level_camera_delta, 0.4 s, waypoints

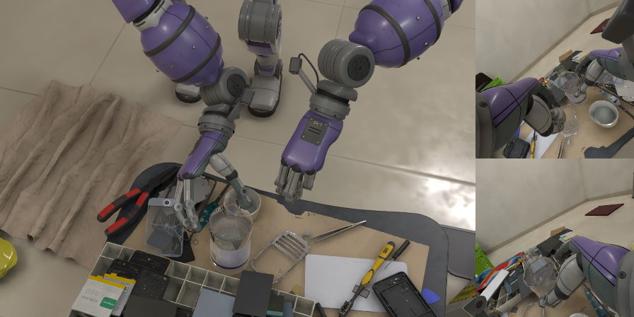R -8 914 664, 42 57 -71, -86 -1 -51, 84, tips 15 -3 124, 21 96 126, 4 96 125, -12 97 122. L 114 879 697, -5 100 -8, 47 9 88, 25, tips 15 -26 124, 24 -65 125, 6 -66 125, -10 -42 56. Camera 1268, 2 76 65, 100 -2 0

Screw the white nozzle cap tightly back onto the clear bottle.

R514509476500500500499t500500500i500500500m500501500r500500500 L458442458487512508485t503472491i498516495m500512495r500500500
